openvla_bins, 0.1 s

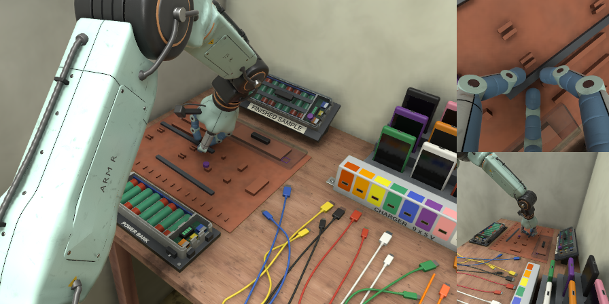R -58 -25 980, -34 54 77, 22 -75 62, 19, tips 0 -18 146, 15 9 147, -15 9 147. Camera 608, 4 -78 -62

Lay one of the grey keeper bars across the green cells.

128 128 128 128 128 128 19 128 130 128 126 127 128 130 127 128
